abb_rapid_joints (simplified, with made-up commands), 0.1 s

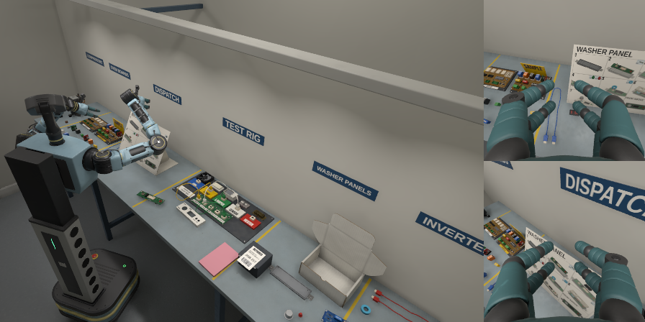R joints 89 42 -47 108 61 -91 130, 569 -154 421, 80 19 -57, 24 -97 0, 30, tips 18 -23 131, 19 23 131, -19 23 131, -19 -23 131. L joints 60 41 -28 132 50 -101 132, 502 157 340, 79 -20 -58, -24 -97 0, 28, tips 18 22 131, 19 -22 131, -19 -21 131, -19 21 131. Torso joints 706. Base. Camera -917 -1193 1219, 80 21 -57, 29 -96 5
T_ROB_R: MoveAbsJ [88.5,42.2,-47.2,108.1,60.7,-91.1,129.9], v10, fine, tool0;
T_ROB_R: g_MoveTo 29.8;
T_ROB_R: Set_thumb [18.4,-23.0,131.0];
T_ROB_R: Set_index [18.6,22.9,130.9];
T_ROB_R: Set_middle [-18.6,23.3,131.3];
T_ROB_R: Set_ring [-18.6,-23.4,131.1];
T_ROB_L: MoveAbsJ [60.3,41.4,-28.1,132.1,49.7,-101.2,132.4], v10, fine, tool0;
T_ROB_L: g_MoveTo 27.6;
T_ROB_L: Set_thumb [18.4,21.8,131.2];
T_ROB_L: Set_index [18.6,-22.0,131.0];
T_ROB_L: Set_middle [-18.6,-21.5,131.4];
T_ROB_L: Set_ring [-18.6,21.1,131.4];
Set_torso [706.3];
Set_base [0.0,0.0,0.0];

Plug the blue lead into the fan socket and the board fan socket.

T_ROB_R: MoveAbsJ [88.5,42.2,-47.2,108.0,60.7,-91.2,129.9], v10, fine, tool0;
T_ROB_R: g_MoveTo 29.7;
T_ROB_R: Set_thumb [18.3,-23.1,131.0];
T_ROB_R: Set_index [18.6,23.1,130.9];
T_ROB_R: Set_middle [-18.6,23.4,131.3];
T_ROB_R: Set_ring [-18.6,-23.5,131.0];
T_ROB_L: MoveAbsJ [60.9,41.2,-28.5,130.3,50.9,-102.6,131.8], v80, fine, tool0;
T_ROB_L: g_MoveTo 27.7;
T_ROB_L: Set_thumb [19.2,22.1,131.2];
T_ROB_L: Set_index [18.6,-21.9,131.0];
T_ROB_L: Set_middle [-18.6,-21.6,131.3];
T_ROB_L: Set_ring [-18.6,21.2,131.3];
Set_base [-0.1,0.0,0.0];
